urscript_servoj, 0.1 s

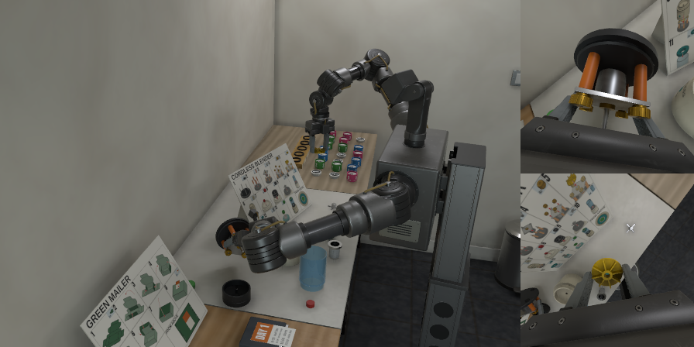R joints 138 42 -123 121 -75 30 23, 441 -311 323, 0 0 -100, -64 -76 0, 53. L joints 78 46 -105 119 -19 -46 -106, 582 173 111, 71 -34 -62, -65 -65 -39, 84. Torso joints 741. Base. Camera -74 1559 1092, 35 -84 -42, -92 -38 0
servoj([2.4104, 0.7382, -2.1408, 2.1121, -1.3006, 0.5281, 0.3990]) # right
rq_move(132) # right
servoj([1.3618, 0.8092, -1.8363, 2.0693, -0.3293, -0.8083, -1.8539]) # left
rq_move(61) # left
set_torso([0.741])
set_base([0.000, 0.000, 0.0000])

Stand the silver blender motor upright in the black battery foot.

servoj([2.4115, 0.7422, -2.1409, 2.1163, -1.3003, 0.5268, 0.3999]) # right
rq_move(144) # right
servoj([1.4886, 0.7532, -1.8871, 2.0279, -0.4948, -0.7047, -1.9582]) # left
rq_move(84) # left
set_base([0.000, 0.000, -0.0001])
